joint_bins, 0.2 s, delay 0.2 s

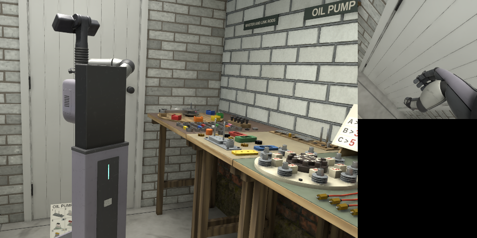R joints 163 58 28 106 -92 -71 66, 500 -316 1031, 0 0 -100, 85 -53 0, 36, tips 13 15 104, 18 64 105, 4 64 105, -10 64 102. Torso joints 683. Base. Camera -1256 923 1203, 59 -79 -16, -79 -61 6

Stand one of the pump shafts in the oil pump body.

127 128 129 128 127 128 128 113 128 128 128 128 128 128 128 128 128 128 128 128 143 128 128 128
